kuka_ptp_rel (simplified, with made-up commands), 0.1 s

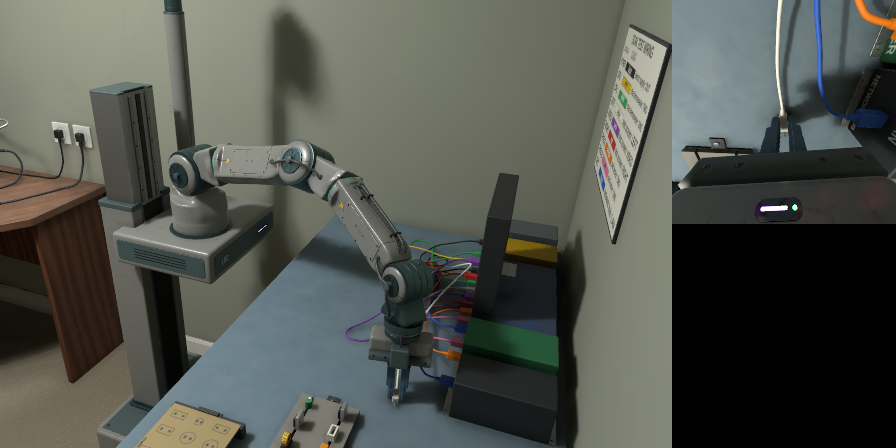R joints 14 71 -31 48 27 62 44, 696 -326 17, 3 -12 -99, 98 17 0, 11. Torso joints 522. Base. Camera 838 -1073 710, -31 85 -43, 93 36 3

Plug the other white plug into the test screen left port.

PTP_REL {A1 0.08, A2 -0.08, A3 0.06, A4 0.13, A5 0.04, A6 -0.09, A7 -0.16}
GRIP(20.7)
